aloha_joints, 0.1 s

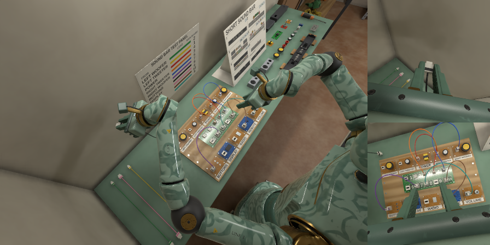R joints 120 24 -76 109 121 -119 114, 535 -50 274, 49 8 -87, 17 -99 0, 44. L joints 117 37 -75 69 73 -112 -82, 738 398 362, 63 56 -54, 66 -75 -1, 17. Torso joints 197. Base. Camera 357 392 869, 40 -28 -87, -66 -75 -6
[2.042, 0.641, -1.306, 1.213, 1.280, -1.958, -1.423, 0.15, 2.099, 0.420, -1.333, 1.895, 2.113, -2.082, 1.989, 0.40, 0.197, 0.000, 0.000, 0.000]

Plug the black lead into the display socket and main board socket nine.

[2.061, 0.594, -1.292, 1.150, 1.269, -1.902, -1.512, 0.00, 2.111, 0.259, -1.347, 1.722, 2.067, -2.062, 1.963, 0.40, 0.197, 0.000, 0.000, 0.000]
